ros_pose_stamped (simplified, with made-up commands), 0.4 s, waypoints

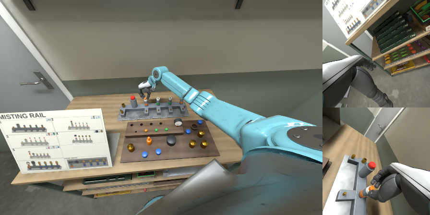R 653 -224 971, 3 1 -100, 85 53 3, 16, tips 15 30 124, 24 61 126, 6 61 125. L 150 400 754, 0 0 -100, -100 0 0, 96, tips 15 12 123, 21 -106 124, 4 -106 125. Base. Head -30 46. Camera 115 -40 1438, 61 -35 -71, -50 -87 0
right_pose: {position: {x: 0.6529, y: -0.2241, z: 0.9713}, orientation: {x: 0.483, y: 0.876, z: 0.011, w: 0.008}}
right_gripper: {position: 0.0160}
right_thumb: {thumb_x: 0.0151, thumb_y: 0.0299, thumb_z: 0.1244}
right_index: {index_x: 0.0242, index_y: 0.0609, index_z: 0.1256}
right_middle: {middle_x: 0.0065, middle_y: 0.0609, middle_z: 0.1253}
left_pose: {position: {x: 0.1498, y: 0.3996, z: 0.7536}, orientation: {x: 0.707, y: -0.707, z: 0.000, w: 0.000}}
left_gripper: {position: 0.0960}
left_thumb: {thumb_x: 0.0152, thumb_y: 0.0120, thumb_z: 0.1231}
left_index: {index_x: 0.0212, index_y: -0.1057, index_z: 0.1242}
left_middle: {middle_x: 0.0041, middle_y: -0.1062, middle_z: 0.1253}
base: {forward: 0.0000, left: 0.0000, turn_left: 0.000}
head: {pan: -0.520, tilt: 0.794}

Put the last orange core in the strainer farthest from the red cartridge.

right_pose: {position: {x: 0.6096, y: -0.2040, z: 1.0087}, orientation: {x: 0.472, y: 0.882, z: 0.008, w: 0.009}}
right_gripper: {position: 0.0208}
right_thumb: {thumb_x: 0.0151, thumb_y: 0.0289, thumb_z: 0.1244}
right_index: {index_x: 0.0242, index_y: 0.0645, index_z: 0.1257}
right_middle: {middle_x: 0.0065, middle_y: 0.0647, middle_z: 0.1254}
left_pose: {position: {x: 0.1497, y: 0.3996, z: 0.7536}, orientation: {x: 0.707, y: -0.707, z: 0.000, w: 0.000}}
